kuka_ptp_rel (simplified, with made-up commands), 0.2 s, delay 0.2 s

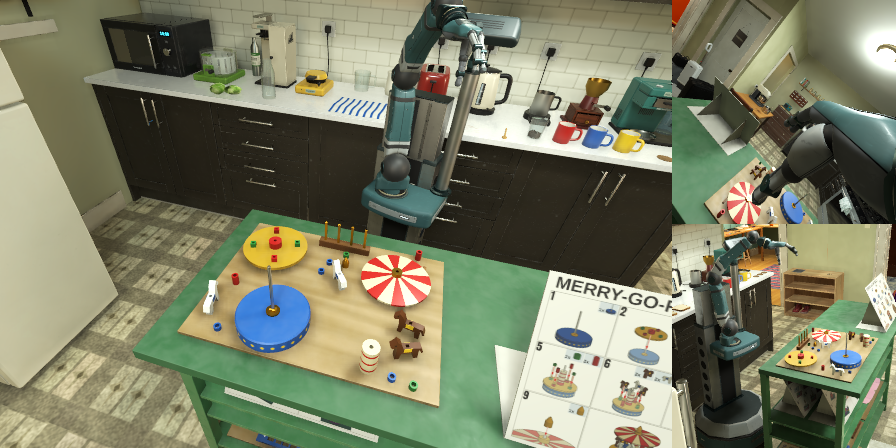R joints -36 -18 71 61 3, 364 246 1346, 37 31 -88, 73 49 48, 96, tips 15 -12 123, 21 106 124, 4 106 125. Torso joints 413. Base. Camera 1265 423 1543, -70 -39 -60, -52 85 5

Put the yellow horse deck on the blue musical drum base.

PTP_REL {A1 -0.10, A2 -0.10, A3 0.04, A4 0.03, A5 0.02}
SET_base({forward 48.5, left -0.5, turn_left -1.19})
